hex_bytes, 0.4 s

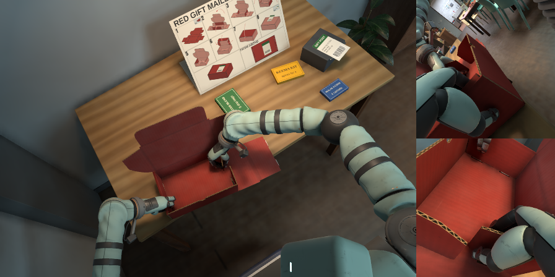R -72 1017 368, 19 95 -24, -98 16 -14, 0, tips 13 34 103, 17 42 102, 3 44 102. L -254 995 223, 11 99 11, -90 14 -41, 4, tips 15 -34 101, 14 -50 104, 3 -51 103. Base. Camera 1811, -11 90 42, 99 12 0

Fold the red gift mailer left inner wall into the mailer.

7F98197507FC8737F5FFF7DF75088D80287B84F8018448287DF81988F81B810868FFF7E38B087880478683D7FD7B881A800800800
